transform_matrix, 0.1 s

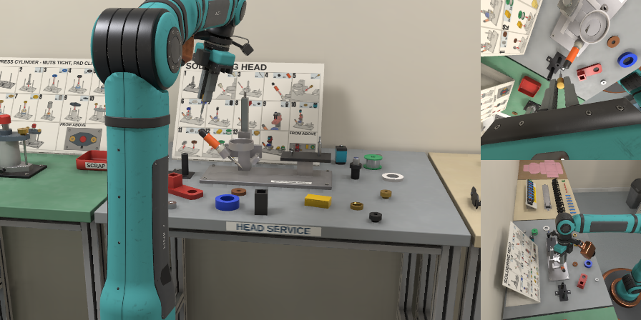R 611 236 214, -9 22 -97, -37 -91 -17, 14. Camera -568 -568 468, 82 49 -28, 51 -86 0
matrix: 0.924 -0.371 -0.092 0.611 -0.344 -0.912 0.222 0.236 -0.166 -0.174 -0.971 0.214; gripper: 0.014

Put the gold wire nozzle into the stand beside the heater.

matrix: 0.835 -0.530 -0.148 0.636 -0.452 -0.814 0.364 0.168 -0.313 -0.238 -0.919 0.230; gripper: 0.000
